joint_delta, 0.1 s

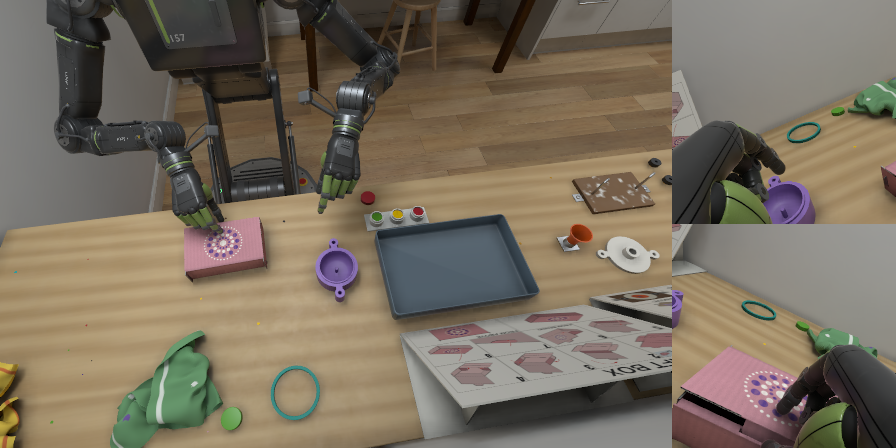R joints 27 27 -57 119 -4 -67 68, 459 -9 64, 30 32 -90, 94 5 33, 13, tips 15 27 124, 15 67 126, 6 44 74, -10 40 66, -21 39 59. L joints 2 45 -3 125 44 -51 30, 475 231 142, 34 -39 -85, -92 5 -39, 40, tips 15 -9 124, 14 -85 125, 6 -44 74, -10 -40 66, -21 -39 60. Torso joints 370. Base. Camera 903 205 749, -51 7 -86, 14 99 0

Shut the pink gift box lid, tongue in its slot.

R498500499498498503501506t500493500i500505500m500500500r500500500l500500500 L500500500500500500500499t500500500i500499500m500500500r500500500l500500500 B500500500
